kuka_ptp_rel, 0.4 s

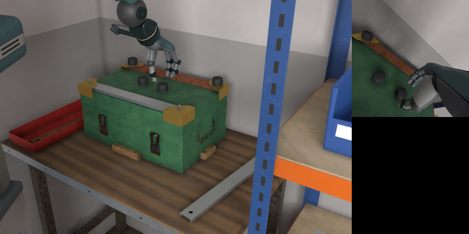R joints 39 52 113 -21 0, 483 -321 217, -1 0 -100, 78 -63 -1, 44, tips 15 17 124, 21 76 125, 4 77 125. Torso joints 794. Base. Camera -583 -465 634, 88 9 -46, 9 -100 -1

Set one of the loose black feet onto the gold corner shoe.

PTP_REL {A1 0.00, A2 0.05, A3 -0.06, A4 0.02, A5 0.00}
GRIP(44.9)
SET_thumb({thumb_x 0.0, thumb_y -2.6, thumb_z 0.5})
SET_index({index_x 0.0, index_y 3.3, index_z 0.0})
SET_middle({middle_x 0.0, middle_y -0.4, middle_z -0.2})
